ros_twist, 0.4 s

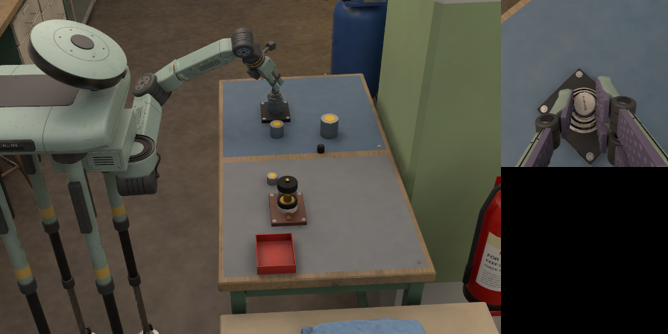R 639 430 129, 40 42 -82, 72 -69 -1, 21. Base. Camera 611 -1439 1196, -3 79 -61, 100 1 -3

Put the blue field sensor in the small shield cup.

twist: {linear: {x: 0.000, y: -0.002, z: -0.013}, angular: {x: 0.00, y: 0.00, z: 0.00}}
gripper: {position: 0.012}
cmd_vel: {linear: {x: 0.000, y: 0.000}, angular: {z: 0.000}}
